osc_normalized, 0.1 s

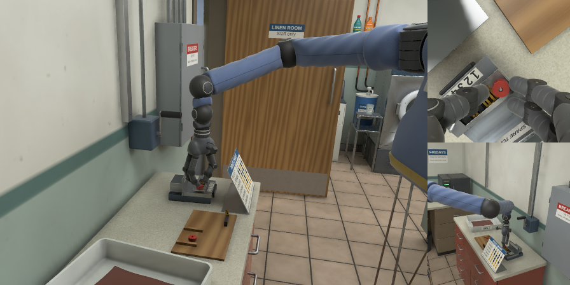R 696 -507 99, 1 0 -100, 81 59 1, 24, tips 0 -24 177, 15 23 178, -15 22 178. Camera 676 745 650, -2 -95 -30, -100 1 3

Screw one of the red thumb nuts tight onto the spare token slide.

[0.003, -0.004, 0.003, 0.004, 0.012, 0.282, 0.69, 0.000, 0.000, 0.000, 0.000, 0.000, 0.000, 0.000, 0.000, 0.000]
